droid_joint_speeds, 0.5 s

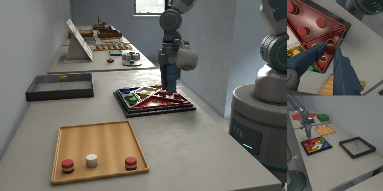R joints 30 15 130 8 37 -36, 373 -172 82, 1 9 -100, 0 100 9, 26. Torso joints 106. Base. Camera 854 653 394, -38 -86 -33, -91 41 0

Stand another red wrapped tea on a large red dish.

[0.00, 0.02, 0.02, 0.00, -0.05, 0.00, 0.78, 0.000, 0.000, 0.000, 0.000]
